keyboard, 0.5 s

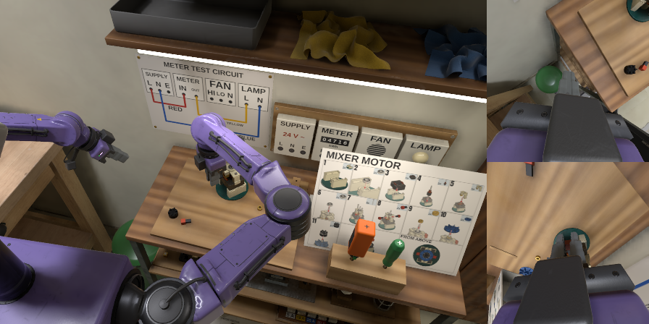R -90 849 692, -1 100 0, -52 0 85, 13. L -372 820 755, 45 84 29, 53 0 -85, 0. Base. Camera 947, 0 74 67, 100 0 0

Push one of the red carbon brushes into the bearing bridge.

R> d14 w8 l1 x13
